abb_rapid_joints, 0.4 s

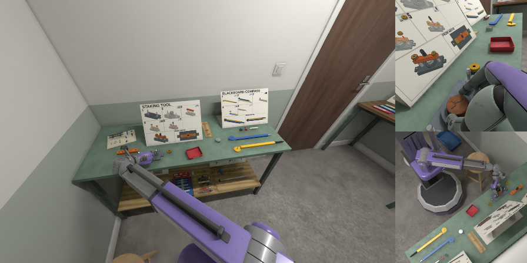R joints -46 82 176 -56 -81 152, 671 378 837, 70 10 -71, 14 -99 0, 18, tips 15 24 122, 16 77 123, 6 36 86, -8 31 78, -18 32 70. Torso joints 556. Base. Head -10 41. Camera 39 158 1544, 74 -13 -66, -17 -98 0
MoveAbsJ [-45.7,82.4,175.8,-56.2,-81.0,152.1], vmax, fine, tool0;
g_MoveTo 18.0;
Set_thumb [15.0,23.9,122.1];
Set_index [15.5,77.3,123.3];
Set_middle [6.3,36.4,86.0];
Set_ring [-8.2,31.2,78.0];
Set_little [-18.0,32.0,69.8];
Set_torso [555.7];
Set_base [0.0,0.0,0.0];
Set_head [-10.0,40.9];

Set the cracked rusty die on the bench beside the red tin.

g_MoveTo 0.5;
Set_thumb [17.0,43.8,115.7];
Set_index [18.2,50.2,119.0];
Set_middle [6.3,34.7,82.6];
Set_ring [-8.1,30.2,73.9];
Set_little [-15.9,31.0,65.9];
Set_base [-0.1,0.0,0.0];
